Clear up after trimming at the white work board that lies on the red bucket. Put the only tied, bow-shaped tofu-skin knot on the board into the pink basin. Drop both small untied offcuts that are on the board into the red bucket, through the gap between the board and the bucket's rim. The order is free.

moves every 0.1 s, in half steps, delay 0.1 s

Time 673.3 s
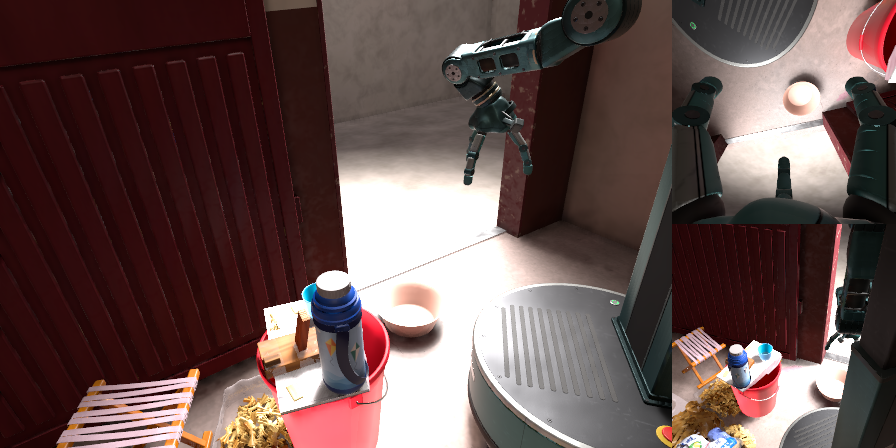C527 R584591472500600500405500532148t500416653i573542653m427542653e607512429

hold
R484508489501508502500t500506500i495497500m505497500
R460520472505518504500t500512500i490494500m510494500
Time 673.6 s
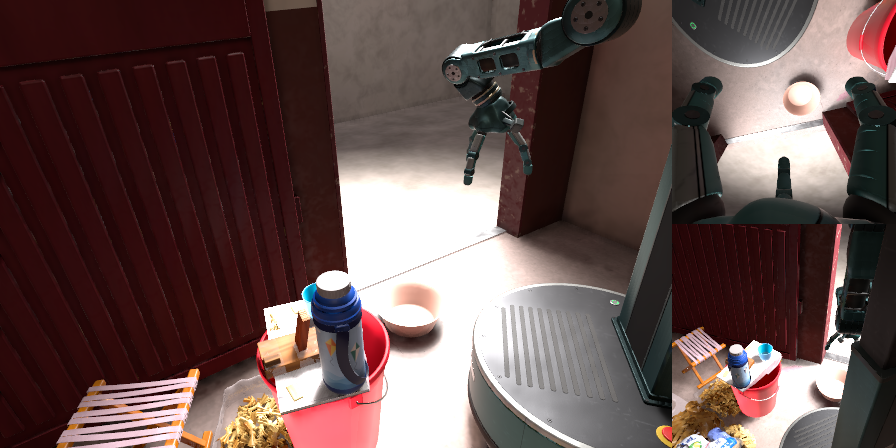C527 R583591471500600500405500533148t500416653i573542653m427542653e607512429

R439524460509526507500t500511500i490494500m510494500
R428518450510532508500t500509500i491495500m509495500
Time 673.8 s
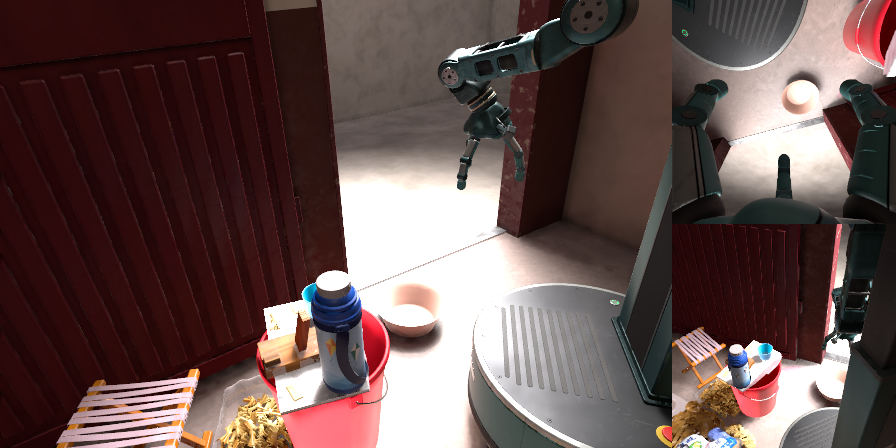C527 R578593468498600503408497540134t500424653i565538653m435538653e607512429

R422506444508536509500t500506500i491495500m509495500
R420496440507538508500t500505500i491495500m509495500
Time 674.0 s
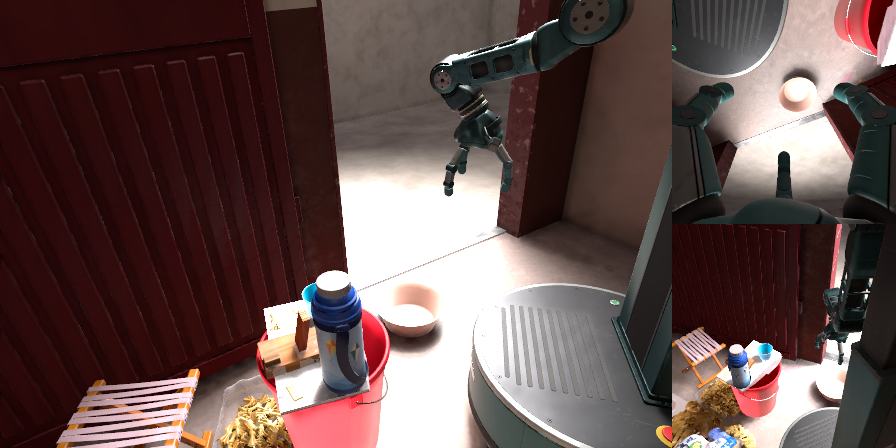C527 R570595462496600507414493551124t500429653i561535653m439535653e605512429

R419484439505538509500t500505500i491495500m509495500
R421472438505536509500t500507500i491495500m509495500
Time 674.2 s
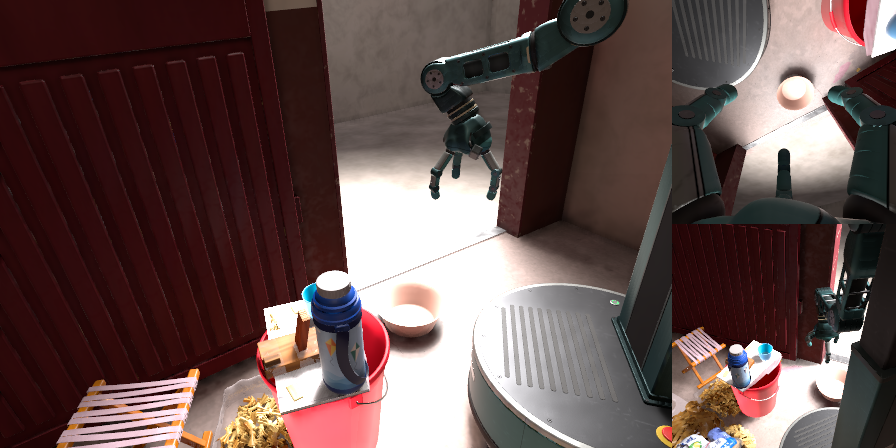C527 R562594456495599510422490562113t500433653i555532653m445532653e604512428

R423460437503536510500t500508500i491495500m509495500
R422452435503536510500t500508500i490494500m510494500
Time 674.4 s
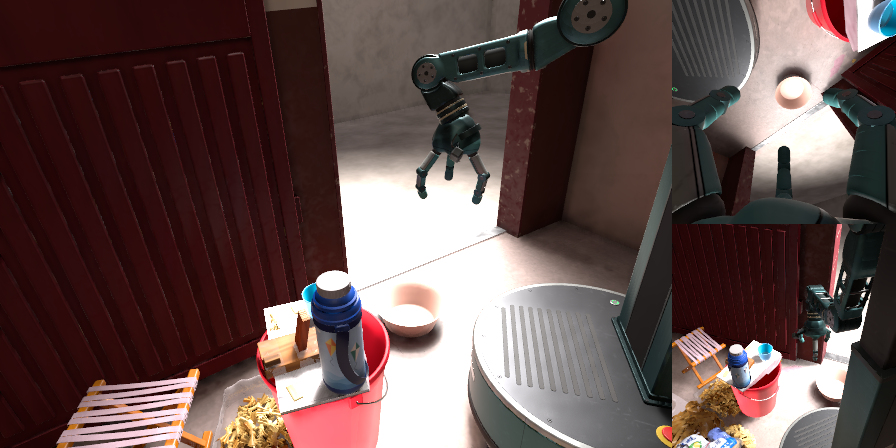C527 R553591449494599514431486571102t500437653i550529653m450529653e602512427

R424448436503536510500t500508500i490494500m510494500
R426444439503534510500t500508500i490494500m510494500
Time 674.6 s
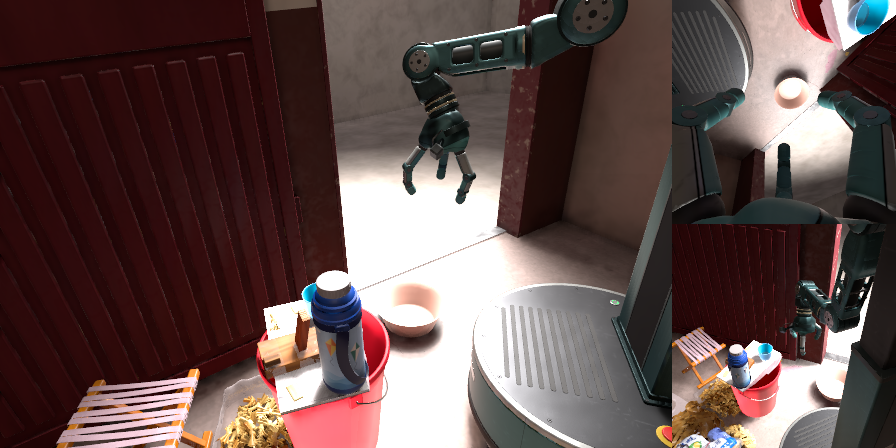C527 R545586443493598516442483580090t500442653i544525653m456525653e601512426

R429440440502534511500t500508500i490494500m510494500
R428438438501534509500t500508500i489494500m511494500
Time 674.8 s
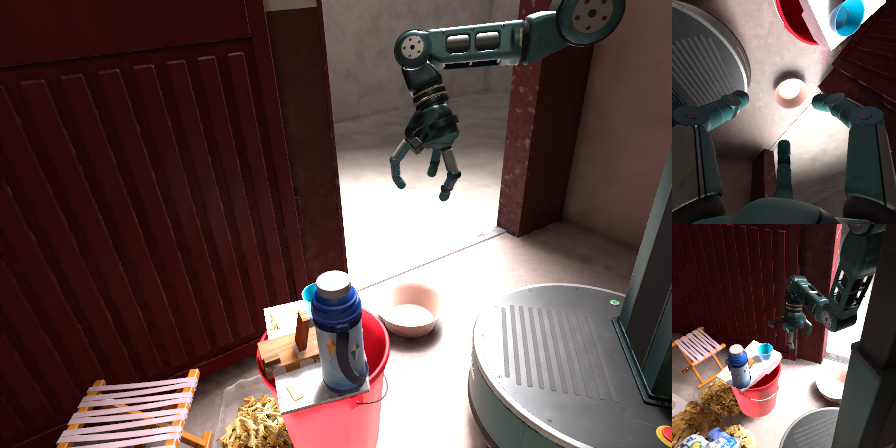C527 R538580436492598519453480586078t500447653i538522653m462522653e599512425

R433438438501534509500t500511500i489494500m511494500
R432438440502534508500t500512500i494496500m506496500
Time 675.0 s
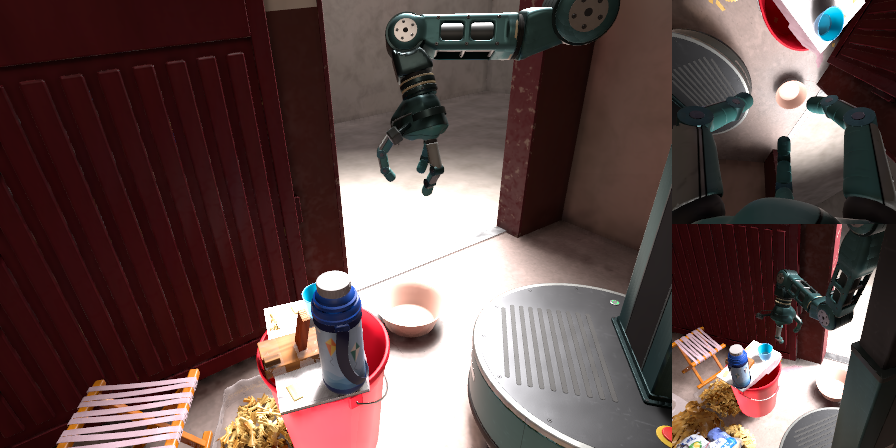C527 R530573429491598520465478591065t500452653i532519653m468519653e596511424

R435438441502534508500t500513500i495497500m505497500
R434436439502534511500t500513500i496498500m504498500
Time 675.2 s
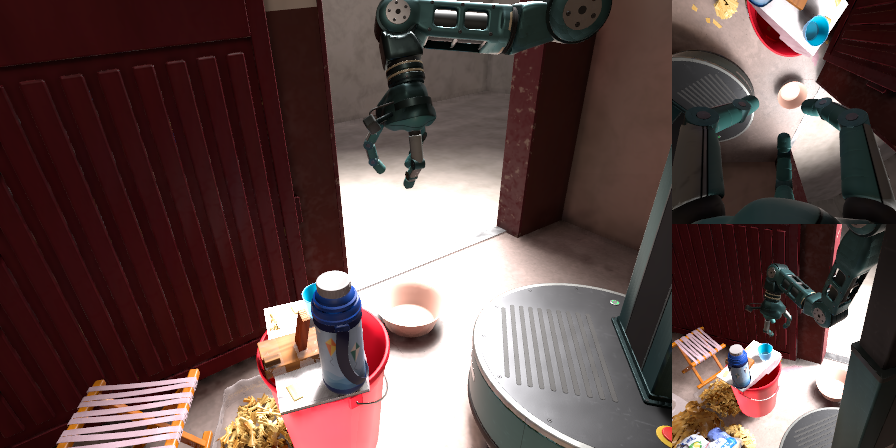C527 R523566423491597523477476594053t500460653i528516653m472516653e591510423

R435436441502534511500t500505498i492495497m508495497
R435436441502534511500t500515494i479488490m521488490
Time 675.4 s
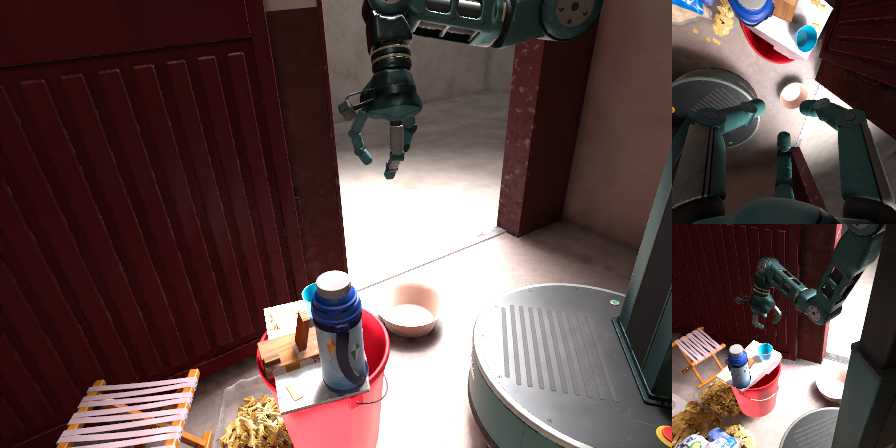C527 R516560417490596525490475596044t500468653i525515653m475515653e587509421

R434436439502534511500t500503499i498499499m502499499
R434438439502532511500t500510498i492495497m508495497
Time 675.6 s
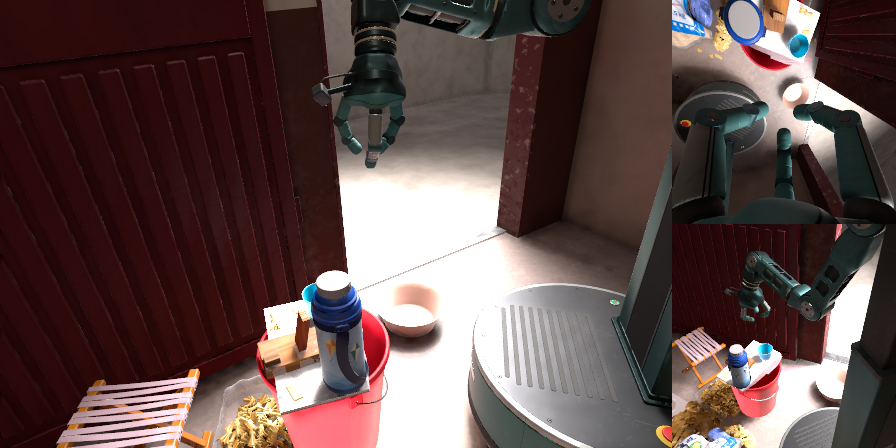C527 R509553410490596527503474596023t500474650i515508648m485508648e581506419

R434440439502532511500t500496503i511507505m489506505
R431440439503534512500
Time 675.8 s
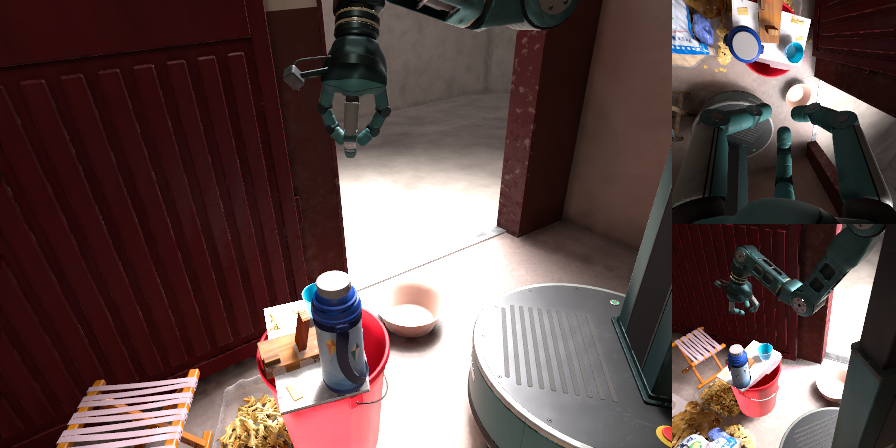C527 R502546404490595529515473595023t500476650i515509649m485509649e575504416

R431440439501534513500
R433440438501534513500
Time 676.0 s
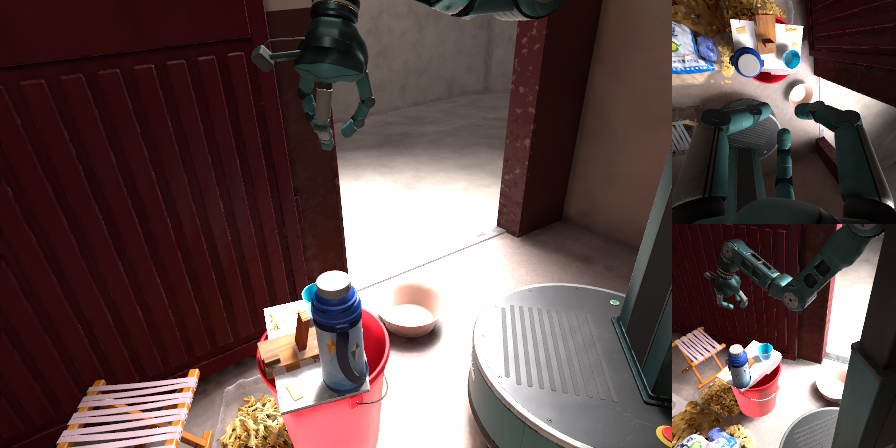C527 R495540397490595531529473592035t500473652i522513652m478513652e569500411

R433442438502534515500
R431442439502532515500
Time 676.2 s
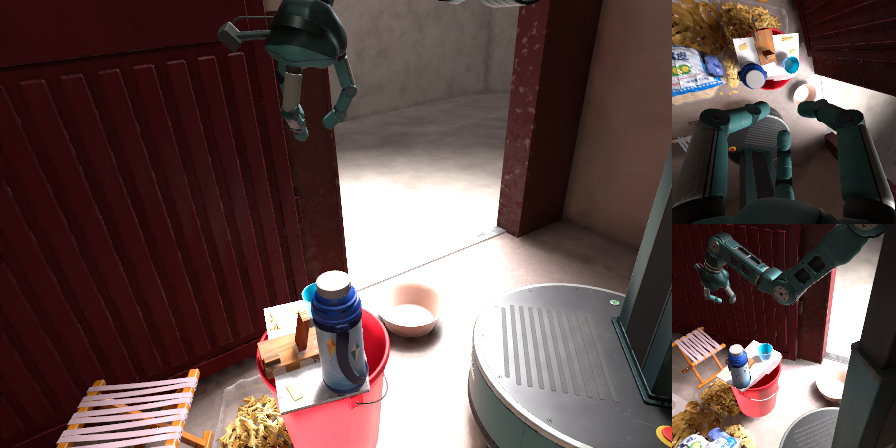C527 R488533391489594533541474587039t500472652i524514652m476514652e563495407

R436444443501530513500
R443448448503528512500
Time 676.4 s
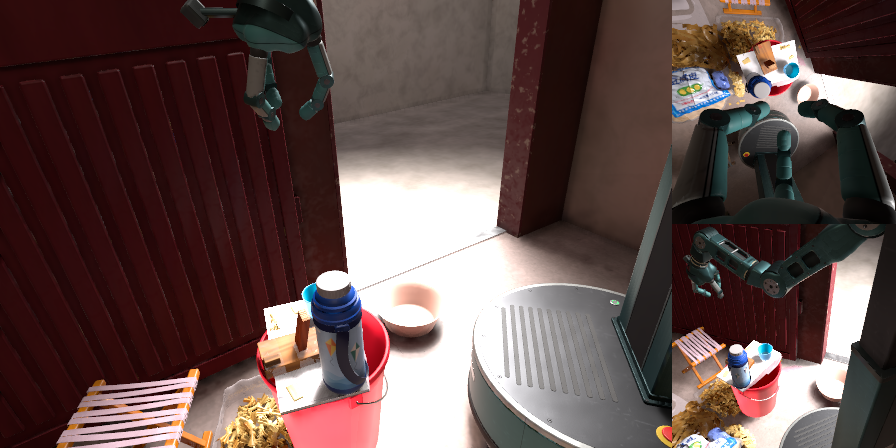C527 R480527384489593535553476582039t500472652i524514652m476514652e557489402

R454458458502522511500
R464468468501516509500
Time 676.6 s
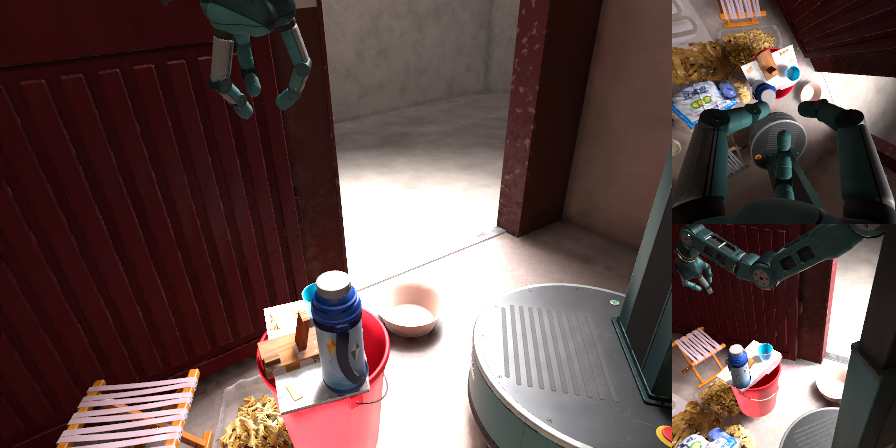C527 R475522379489592537562477575039t500472652i524514652m476514652e552482397

R479480480500510507500
R490490492
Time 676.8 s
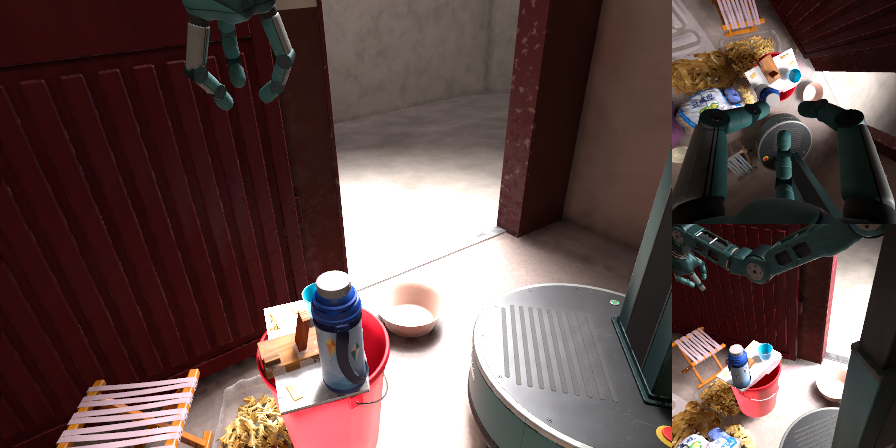C527 R471519376488592538566479572039t500472652i524514652m476514652e549476393

hold
R498500501500500500500
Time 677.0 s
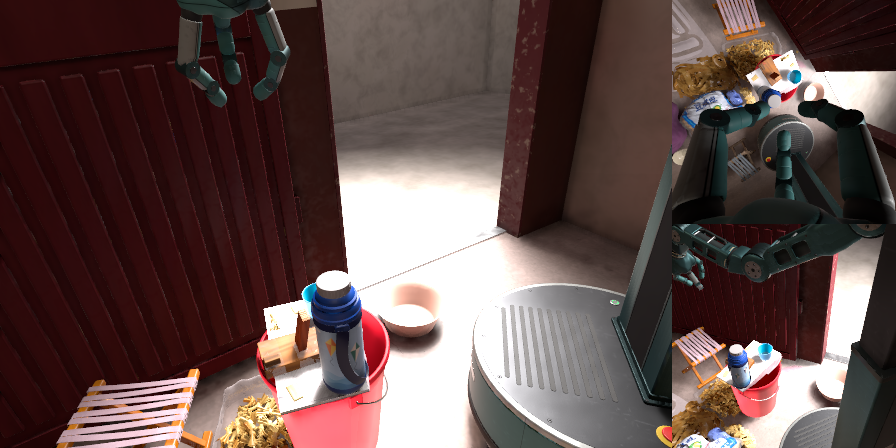C527 R470518375488592538567480571039t500472652i524514652m476514652e549475392

hold
R500500500
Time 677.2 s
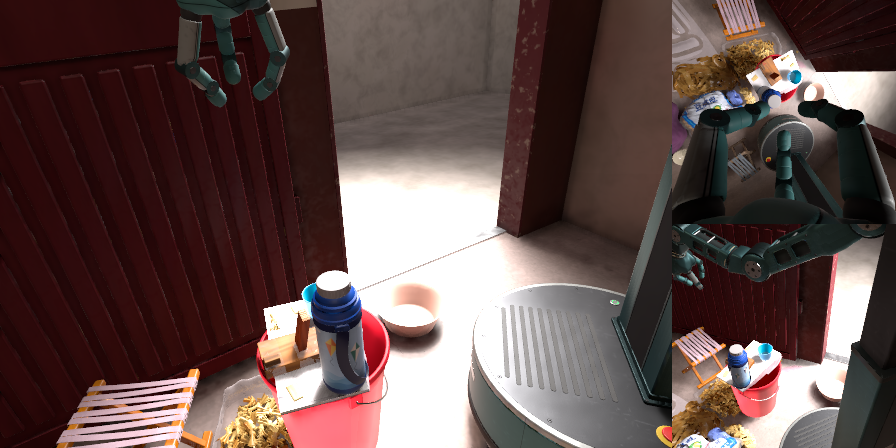C527 R470518375488592538567480571039t500472652i524514652m476514652e549475392

hold
R503502501
R501506502e500506500
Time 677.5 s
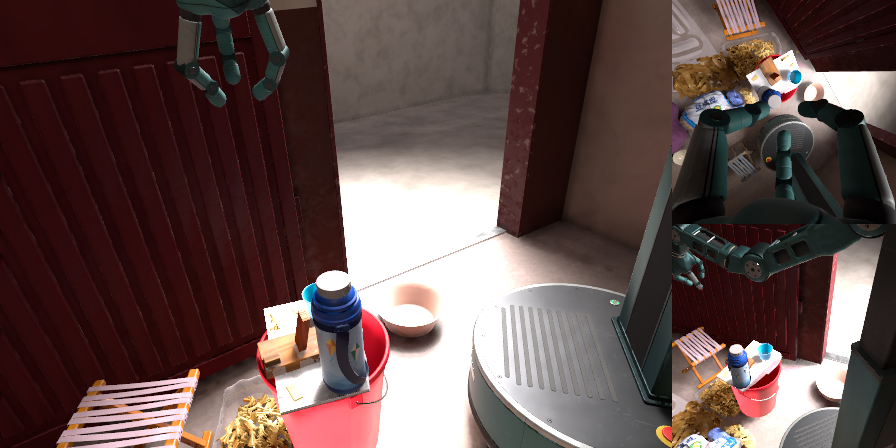C527 R470518375488592538567480571039t500472652i524514652m476514652e549475392

R500514500e500512500
R500520500e497520499
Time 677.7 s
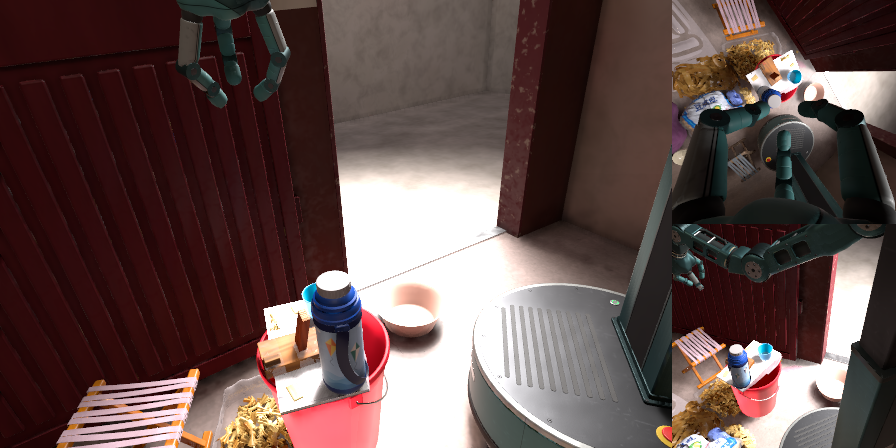C527 R471519375488592538567480571039t500472652i524514652m476514652e549475392

R500526500e500528500
R500532500e500534500
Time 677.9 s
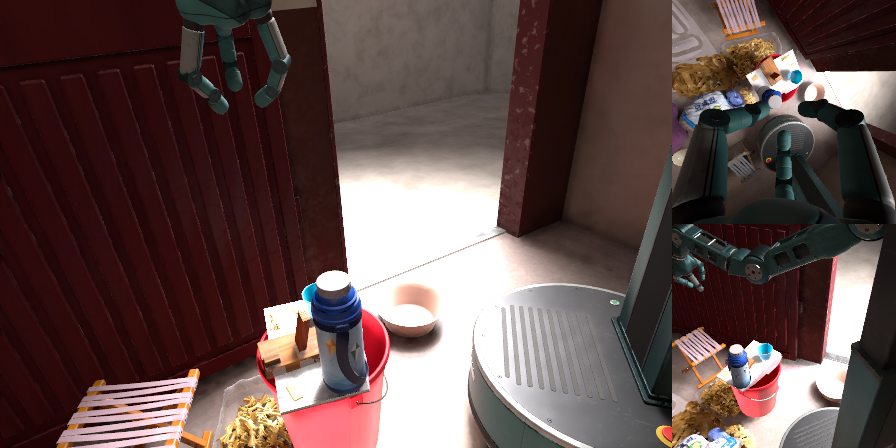C527 R471521375488592538567480571039t500472652i524514652m476514652e549477392

R500538500e500538500
R500544500e500542500
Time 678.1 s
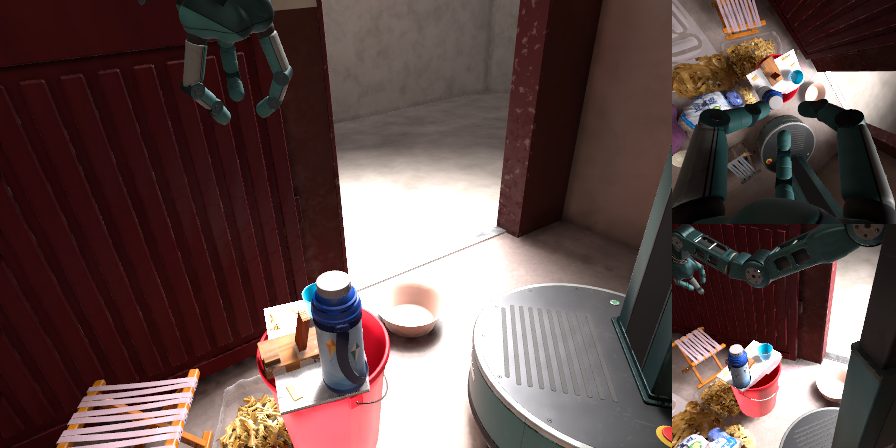C527 R470525375488592538567480571039t500472652i524514652m476514652e549481392

R500550500e500544500
R500550500e500544500
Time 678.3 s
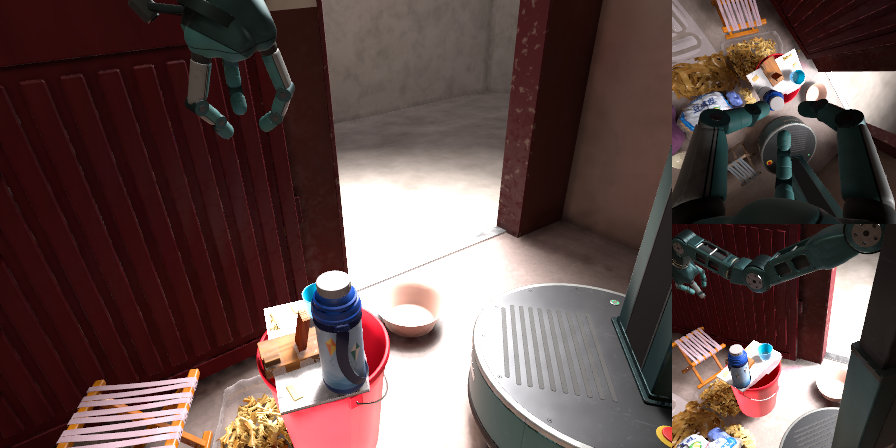C527 R470529375488592538567480571039t500472652i524514652m476514652e549485392

R500546500e500542500
R500542500e500540500
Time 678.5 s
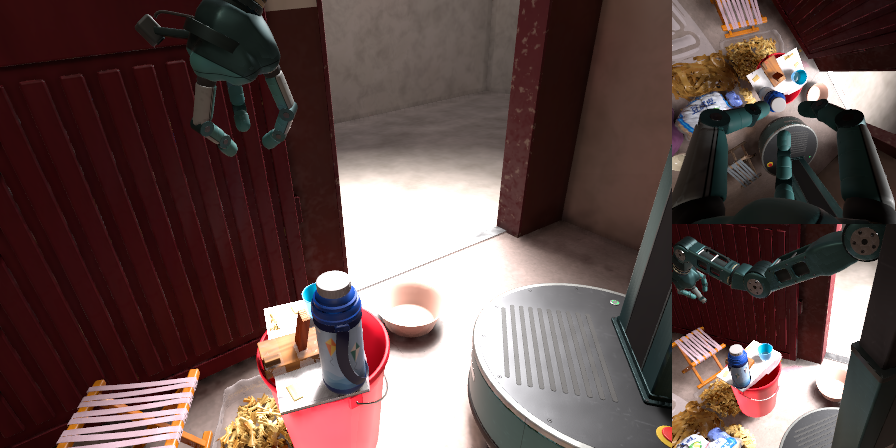C527 R470535375488592538567480571039t500472652i524514652m476514652e549490392

R500538500e500540500
R500540500e500542500
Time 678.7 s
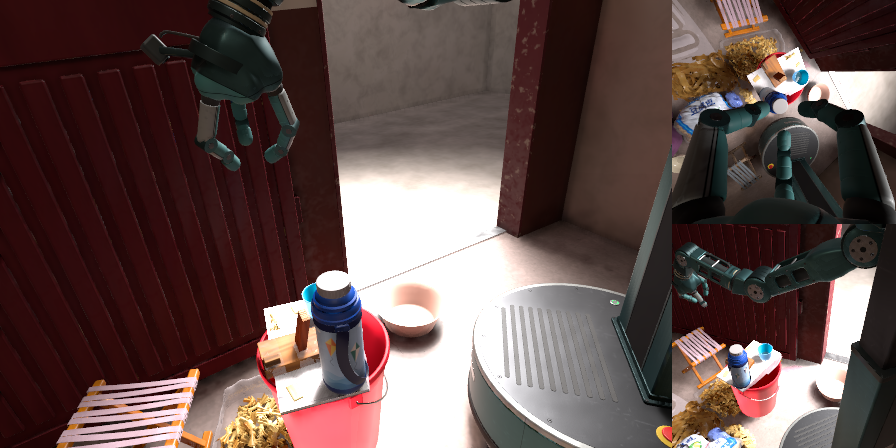C527 R470540375488592538567480571039t500472652i524514652m476514652e549494392

R500542500e500542500
R500540500e500540500
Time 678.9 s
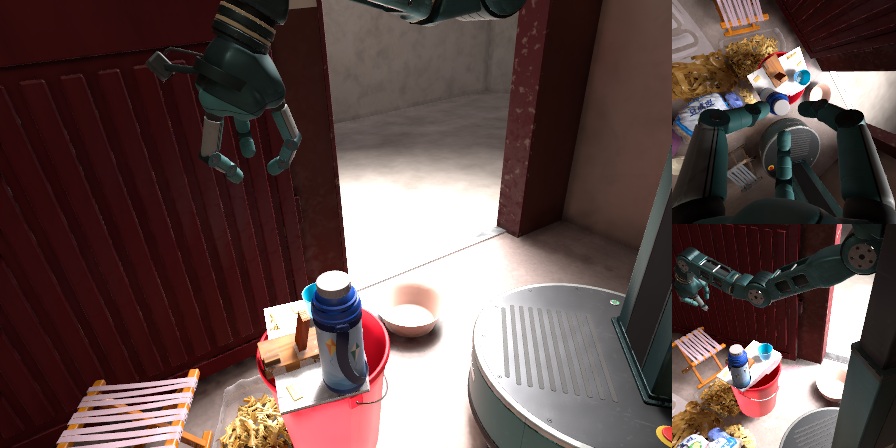C527 R470544375488592538567480571039t500472652i524514652m476514652e549499392

R500538500e500540500
R500540500e500542500
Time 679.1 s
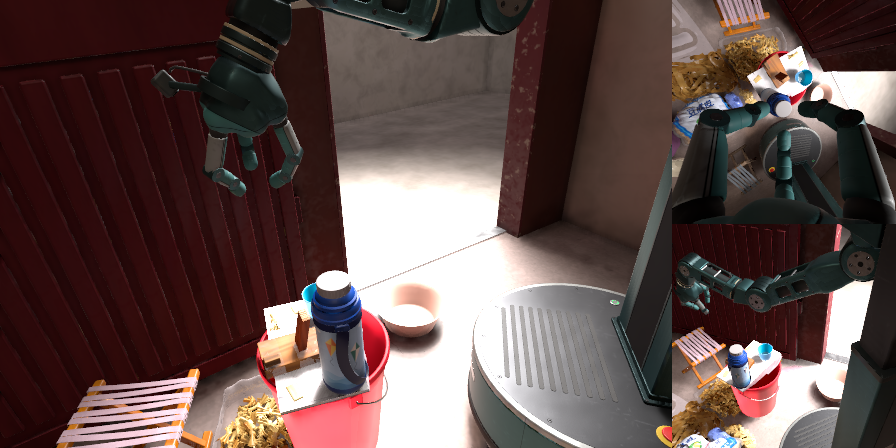C527 R470548375488592538567480571039t500472652i524514652m476514652e549503392

R500540500e500542500
R500542500e500542500
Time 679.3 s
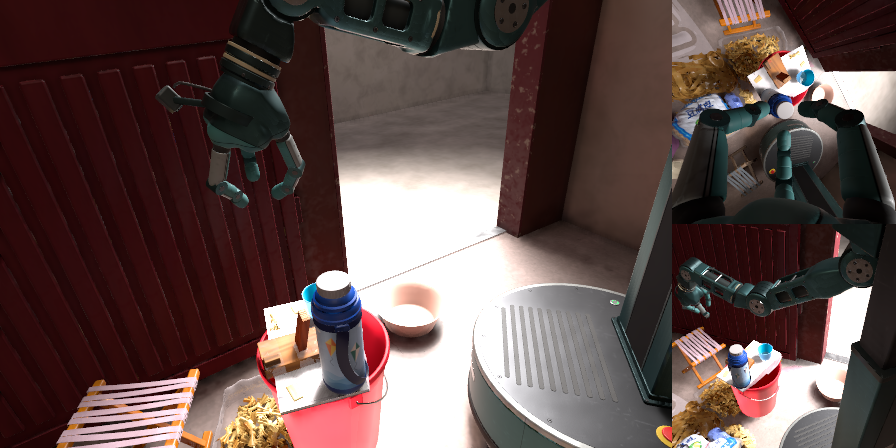C527 R470553375488592538567480571039t500472652i524514652m476514652e549507392

R500542500e500542500
R501542502e500542500
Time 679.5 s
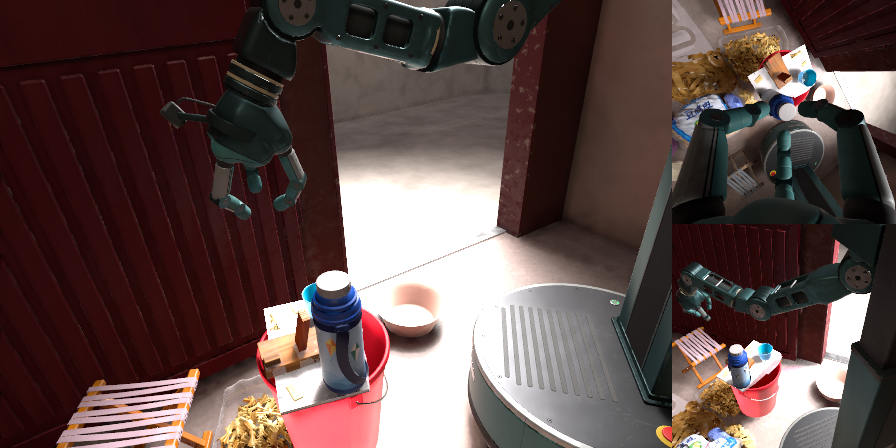C527 R470557375488592538567480571039t500472652i524514652m476514652e549512392

R501540502e500540500
R500540500e500538500
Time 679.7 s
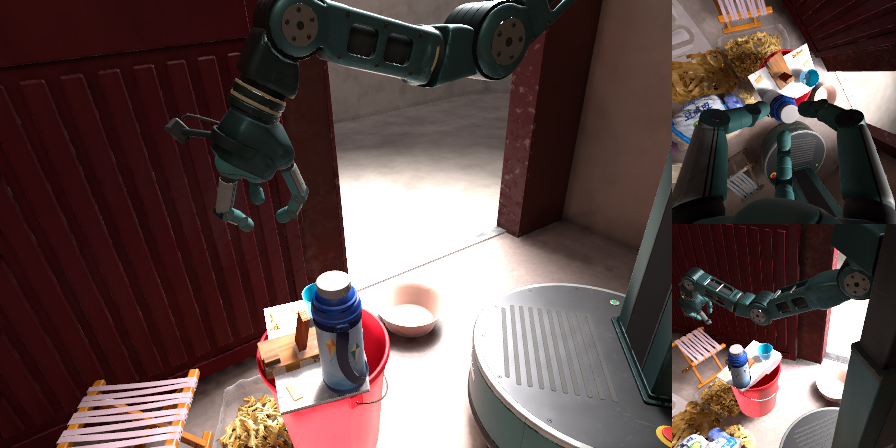C527 R470562375488592538567480571039t500472652i524514652m476514652e549516392

R500536500e500538500
R500536500e500538500
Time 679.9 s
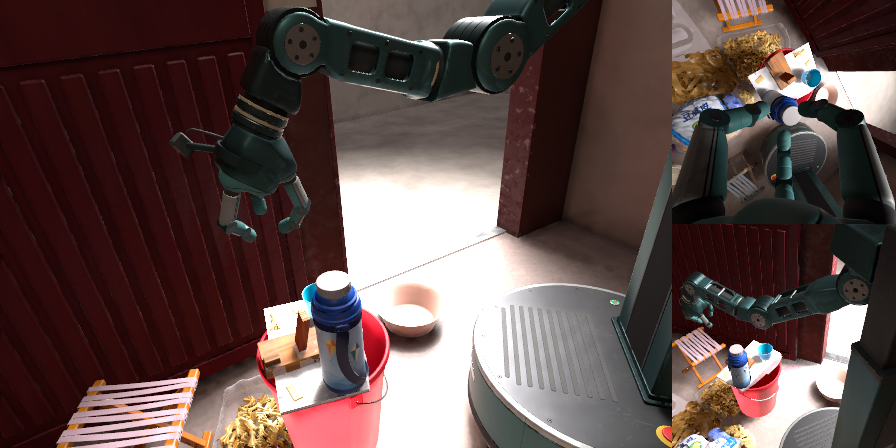C527 R470566375488592538567480571039t500472652i524514652m476514652e549520393

R500538500e500538500
R500536500e500538500
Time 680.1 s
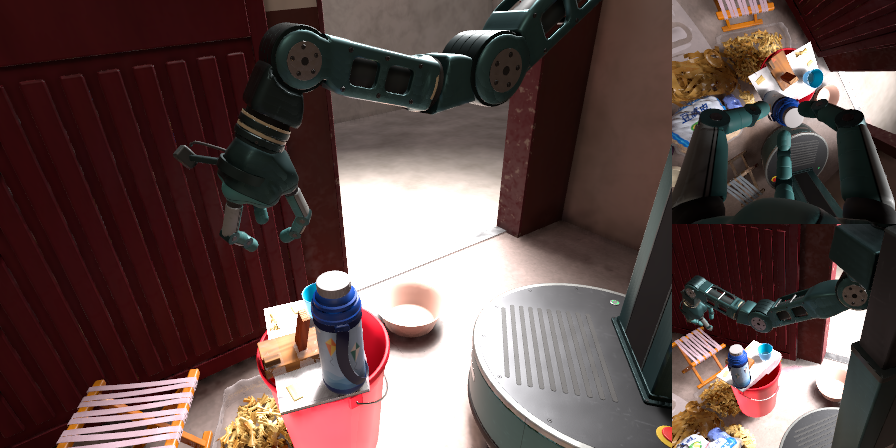C527 R470570375488592538567480571039t500472652i524514652m476514652e549525393

R500536500e500538500
R500538500e500538500
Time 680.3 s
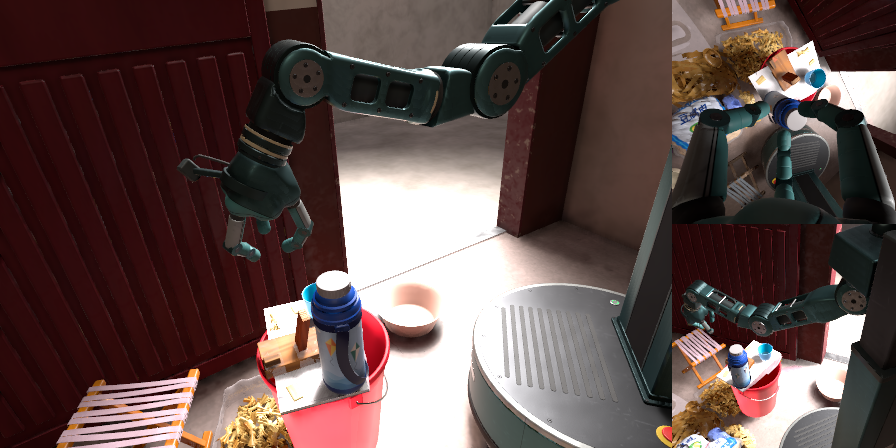C527 R471574375488592538567480571039t500472652i524514652m476514652e549529392

R500540500e500538500
R500540500e500540500
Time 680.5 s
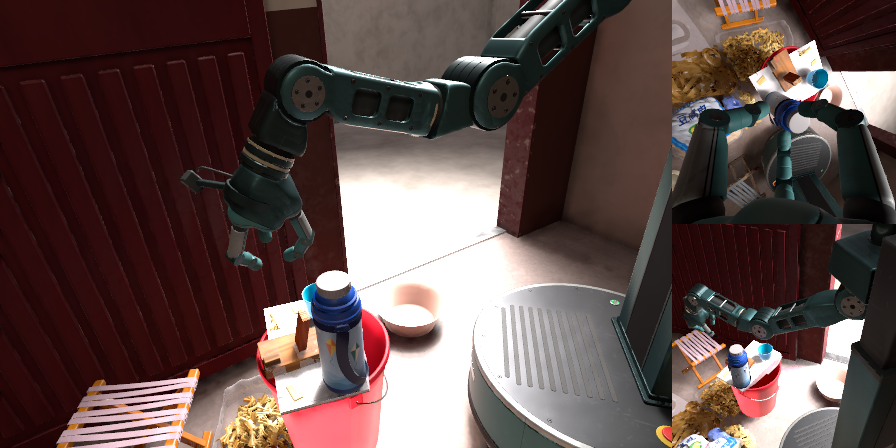C527 R470578375488592538567480571039t500472652i524514652m476514652e549533392

R500538500e500540500
R500538500e500540500
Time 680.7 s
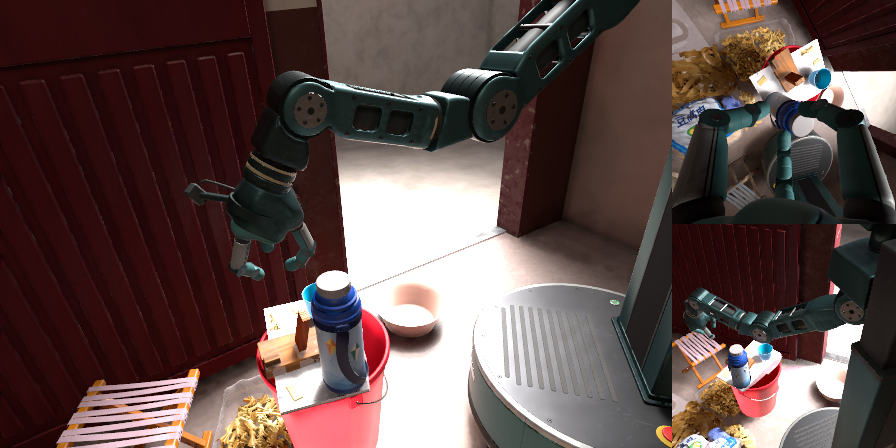C527 R470582375488592538567480571039t500472652i524514652m476514652e549537392

R500540500e500540500
R500540500e500540500
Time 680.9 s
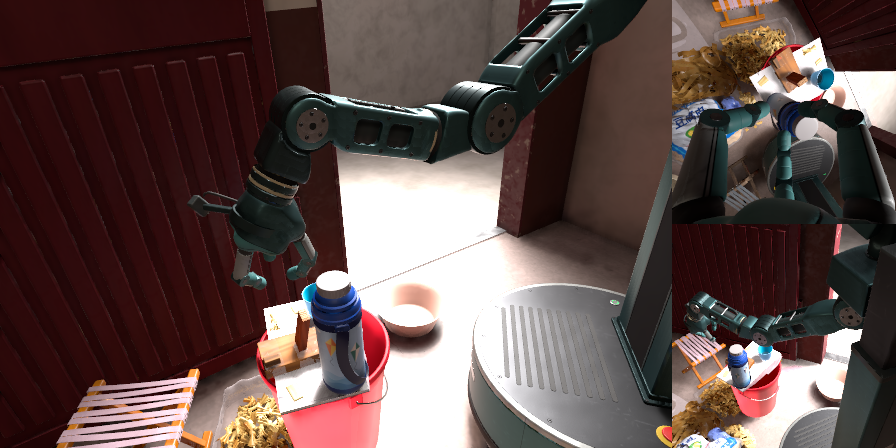C527 R470586375488592538567480571039t500472652i524514652m476514652e549541392

R500540500e500540500
R500540500e500540500
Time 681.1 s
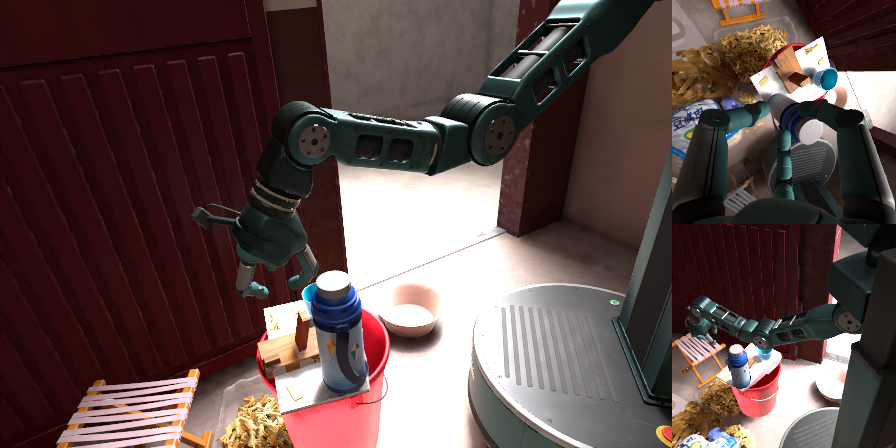C527 R470591375488592538567480571039t500472652i524514652m476514652e549545392

R500542500e500540500
R500540500e500540500
